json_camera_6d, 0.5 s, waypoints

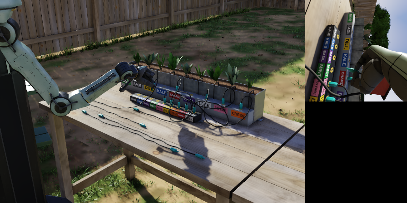R 11 -92 1850, 79 46 41, -15 -50 85, 0, tips 22 41 129, 25 66 132, 8 54 75, -14 52 67. Base. Camera 760, -3 -92 -38
{"arm": {"position": [0.011, -0.092, 1.850], "rotation": [-0.598, 0.731, 0.330, -0.148, -0.505, 0.850], "gripper": 0.000, "thumb": [0.022, 0.041, 0.129], "index": [0.025, 0.066, 0.132], "middle": [0.008, 0.054, 0.075], "ring": [-0.014, 0.052, 0.067]}, "base": [0.000, 0.000, 0.000]}

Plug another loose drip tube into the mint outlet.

{"arm": {"position": [0.034, -0.055, 1.883], "rotation": [-0.461, 0.852, 0.249, -0.302, -0.414, 0.859], "gripper": 0.000, "thumb": [0.025, 0.063, 0.116], "index": [0.030, 0.045, 0.117], "middle": [0.008, 0.055, 0.075], "ring": [-0.014, 0.052, 0.067]}, "base": [0.000, 0.000, 0.000]}
